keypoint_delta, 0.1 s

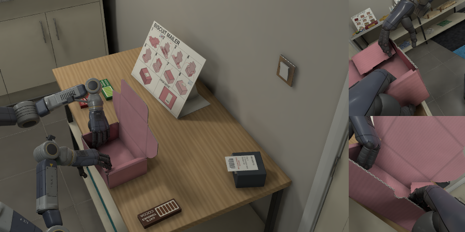R -304 1220 1110, 21 97 9, 86 -23 45, 75, tips 15 2 124, 21 91 125, 4 92 125, -12 95 122, -27 94 107. L -339 1250 1284, -16 97 -19, -41 11 91, 3, tips 17 -39 123, 19 -58 125, 3 -56 125, -13 -54 121, -28 -54 109. Base. Camera 2092, 0 65 76, 100 0 0

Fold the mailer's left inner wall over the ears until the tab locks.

R493502503503498499496501494t500500500i500500500m500500500r499496500l500500500 L499502503498499497493500505t503468482i501521491m501510495r501504498l500500500 B500500500
